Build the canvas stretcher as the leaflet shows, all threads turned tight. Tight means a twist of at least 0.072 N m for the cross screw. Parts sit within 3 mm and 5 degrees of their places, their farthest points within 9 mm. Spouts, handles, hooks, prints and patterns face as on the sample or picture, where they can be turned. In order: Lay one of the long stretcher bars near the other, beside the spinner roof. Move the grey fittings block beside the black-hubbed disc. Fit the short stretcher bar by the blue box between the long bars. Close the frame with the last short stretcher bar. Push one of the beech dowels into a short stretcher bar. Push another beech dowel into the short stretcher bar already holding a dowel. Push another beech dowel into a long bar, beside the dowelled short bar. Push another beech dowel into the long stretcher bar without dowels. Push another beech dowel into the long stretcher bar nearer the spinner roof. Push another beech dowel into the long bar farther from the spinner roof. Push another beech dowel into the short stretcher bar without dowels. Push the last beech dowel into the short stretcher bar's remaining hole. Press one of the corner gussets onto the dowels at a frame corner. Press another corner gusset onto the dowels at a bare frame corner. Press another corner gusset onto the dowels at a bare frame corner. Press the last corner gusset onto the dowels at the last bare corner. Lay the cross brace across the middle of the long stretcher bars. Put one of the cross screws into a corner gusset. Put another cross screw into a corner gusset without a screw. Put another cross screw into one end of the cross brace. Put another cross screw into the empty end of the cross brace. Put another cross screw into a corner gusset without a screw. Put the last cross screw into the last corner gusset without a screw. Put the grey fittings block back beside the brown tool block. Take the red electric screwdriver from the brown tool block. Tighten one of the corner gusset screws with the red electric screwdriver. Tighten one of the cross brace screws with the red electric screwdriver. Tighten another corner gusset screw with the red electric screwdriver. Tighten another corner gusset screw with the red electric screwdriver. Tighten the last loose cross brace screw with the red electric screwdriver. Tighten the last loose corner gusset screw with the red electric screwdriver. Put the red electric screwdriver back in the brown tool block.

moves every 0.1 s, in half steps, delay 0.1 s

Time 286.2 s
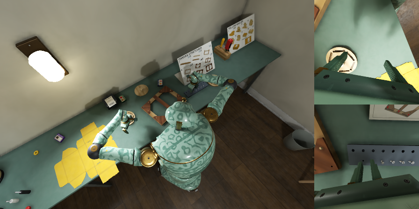C559 R561797457501600499569500572022e617724415 L414780362500600501475501403108e388711296

R509510503
hold
hold
hold
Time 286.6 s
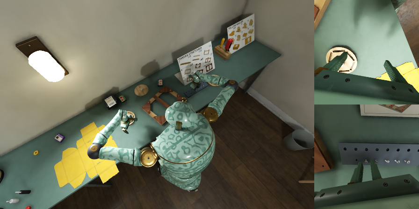C559 R564799458501600499569500572022e618725414 L414780362500600501475501403108e388711296

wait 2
R498508500
R498516500
R500516498
R500510498
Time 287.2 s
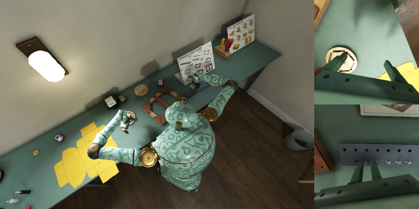C559 R564800458501600499569500572022e617725414 L414780362500600501475501403108e388711296

hold
R500502500
hold
hold
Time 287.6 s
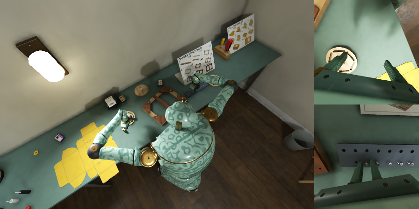C559 R564802458501600499569500572022e617726415 L414780362500600501475501403108e388711296

R502498498500500500478
hold
R500498500
hold
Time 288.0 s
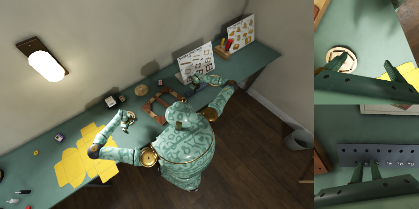C559 R564802458501600499569500572022e617726414 L414780362500600501475501403108e388711296

hold
hold
hold
hold
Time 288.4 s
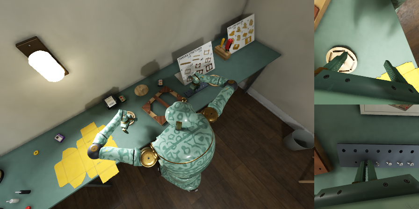C559 R564802458501600499569500572008e617726415 L414780362500600501475501403108e388711296

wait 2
R500476498
R494456491
R470456467
R443470441
